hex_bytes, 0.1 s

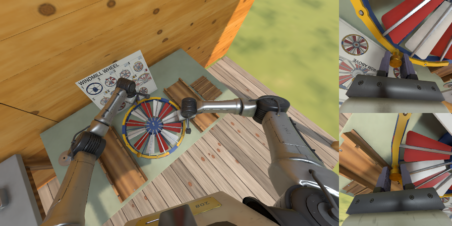R 93 691 233, 0 100 0, -97 0 -23, 26. L -224 691 354, 1 100 0, -37 0 -93, 27. Base. Head -15 69. Camera 801, 0 93 36, 100 0 0

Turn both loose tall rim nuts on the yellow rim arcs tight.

8008008007FE800AC3FFF806808800802809AB5FEB800800800800800
